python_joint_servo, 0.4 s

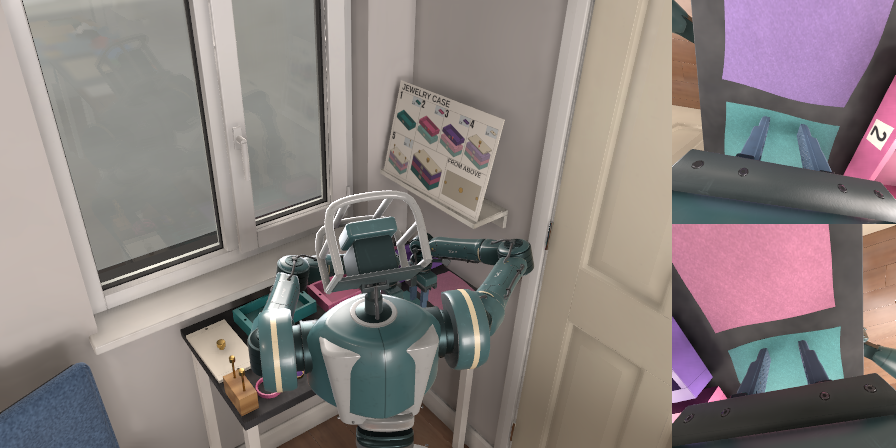R joints 95 44 -109 91 -86 74 112, 501 -238 20, 0 1 -100, -92 -39 0, 40. L joints 87 -10 -100 64 92 -81 8, 450 -122 18, 0 1 -100, 92 39 0, 39. Torso joints 259. Base. Camera -979 203 1240, 85 -11 -52, -14 -99 -2
right.servo_j([1.650, 0.775, -1.894, 1.582, -1.502, 1.297, 1.952])
right.gripper.move(0.040)
left.servo_j([1.527, -0.174, -1.750, 1.126, 1.602, -1.405, 0.135])
left.gripper.move(0.039)
torso.move(0.259)
base.move(0.000, 0.000, 0.000)

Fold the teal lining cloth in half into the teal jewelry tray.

right.servo_j([1.642, 0.773, -1.896, 1.578, -1.507, 1.289, 1.952])
left.servo_j([1.518, -0.176, -1.755, 1.121, 1.597, -1.400, 0.133])
